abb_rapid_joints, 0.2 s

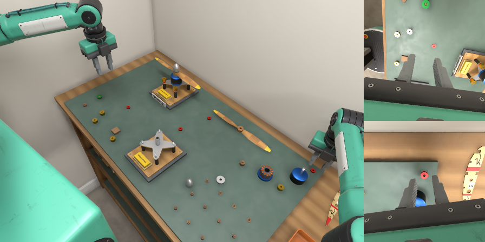R joints 76 38 -81 55 81 -84 17, 751 -397 55, 0 0 -100, 0 -100 0, 29. L joints 87 65 -79 109 91 -98 -56, 540 366 217, 0 0 -100, 99 -17 0, 35. Torso joints 680. Base. Camera 109 -305 769, 54 40 -74, 61 -79 1
T_ROB_R: MoveAbsJ [76.4,38.2,-80.8,54.8,80.8,-84.2,16.5], vmax, fine, tool0;
T_ROB_R: g_MoveTo 28.9;
T_ROB_L: MoveAbsJ [86.8,65.0,-78.7,108.9,91.3,-98.3,-55.9], vmax, fine, tool0;
T_ROB_L: g_MoveTo 34.9;
Set_torso [679.5];
Set_base [0.0,0.0,0.0];

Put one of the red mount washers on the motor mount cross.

T_ROB_R: MoveAbsJ [76.1,38.1,-80.2,54.7,80.4,-84.5,16.5], vmax, fine, tool0;
Set_base [0.0,-0.1,0.0];
